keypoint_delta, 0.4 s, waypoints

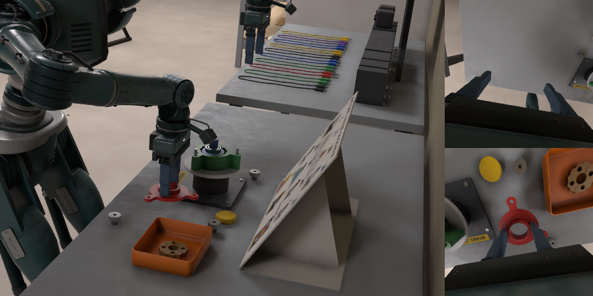R -61 647 1407, -1 100 0, -26 0 -97, 47. L 124 478 1923, 0 100 0, -27 0 -96, 110. Base. Camera 1540, 3 37 93, 100 -8 0

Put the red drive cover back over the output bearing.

R510412517497499491502499507 L500500500 B500500500
